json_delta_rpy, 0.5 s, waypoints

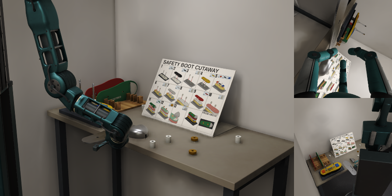R 328 106 112, -9 99 -9, 6 10 99, 33, tips 0 -26 152, 21 12 152, -21 12 152. Base. Camera 358 -1400 662, 6 96 -27, 100 -7 0

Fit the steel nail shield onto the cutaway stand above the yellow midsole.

{"arm": {"position": {"x": -6.4, "y": -4.9, "z": -4.3}, "rotation": {"roll": 5.6, "pitch": -3.3, "yaw": 2.5}, "thumb": {"thumb_x": 0.0, "thumb_y": -0.4, "thumb_z": -0.3}, "index": {"index_x": 0.4, "index_y": -0.1, "index_z": 0.1}, "middle": {"middle_x": -0.1, "middle_y": 0.4, "middle_z": 0.1}}, "base": {"forward": 0.1, "left": 0.0, "turn_left": 0.0}}
